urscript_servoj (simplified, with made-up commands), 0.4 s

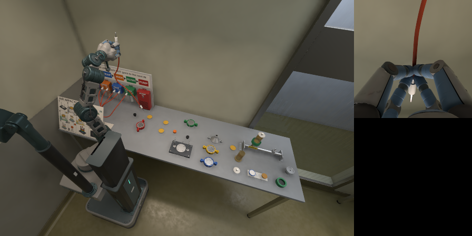R joints 116 2 -15 55 -49 45 -9, 8 -529 710, 8 -99 -11, 71 -2 70, 5, tips 0 -9 157, 12 0 156, 0 15 159, -13 0 159. Torso joints 593. Base. Camera -623 342 1183, 14 -65 -75, -96 -28 6
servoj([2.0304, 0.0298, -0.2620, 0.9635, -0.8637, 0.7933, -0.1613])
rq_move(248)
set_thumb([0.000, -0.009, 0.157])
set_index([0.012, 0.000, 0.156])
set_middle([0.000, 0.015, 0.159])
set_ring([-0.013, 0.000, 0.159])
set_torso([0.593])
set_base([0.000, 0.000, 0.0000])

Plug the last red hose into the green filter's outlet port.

servoj([2.0360, 0.0259, -0.2607, 0.9621, -0.8655, 0.7918, -0.1600])
rq_move(255)
set_thumb([0.000, 0.015, 0.140])
set_index([-0.021, 0.000, 0.132])
set_middle([0.000, -0.025, 0.129])
set_ring([0.025, 0.000, 0.129])
set_base([0.017, 0.000, -0.0021])
